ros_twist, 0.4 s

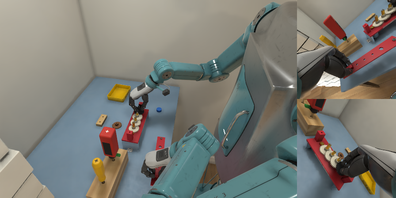R 472 -149 101, 2 -2 -100, 93 38 1, 7, tips 15 34 125, 23 56 125, 6 56 126. L 313 129 101, 0 0 -100, -98 -22 0, 7, tips 15 -36 124, 24 -57 125, 6 -59 124. Base. Camera 254 418 657, 22 -74 -63, -96 -29 0

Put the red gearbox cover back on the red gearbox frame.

right_twist: {linear: {x: 0.000, y: 0.000, z: 0.033}, angular: {x: 0.00, y: 0.00, z: 0.00}}
right_gripper: {position: 0.019}
right_thumb: {thumb_x: 0.000, thumb_y: -0.015, thumb_z: 0.001}
right_index: {index_x: 0.001, index_y: 0.017, index_z: 0.000}
right_middle: {middle_x: 0.000, middle_y: 0.020, middle_z: 0.001}
left_twist: {linear: {x: 0.089, y: -0.093, z: 0.130}, angular: {x: -0.01, y: -0.01, z: -0.04}}
left_gripper: {position: 0.000}
left_thumb: {thumb_x: 0.000, thumb_y: 0.000, thumb_z: 0.000}
left_index: {index_x: 0.000, index_y: 0.000, index_z: 0.000}
left_middle: {middle_x: 0.000, middle_y: 0.000, middle_z: 0.000}
cmd_vel: {linear: {x: 0.000, y: 0.000}, angular: {z: 0.000}}
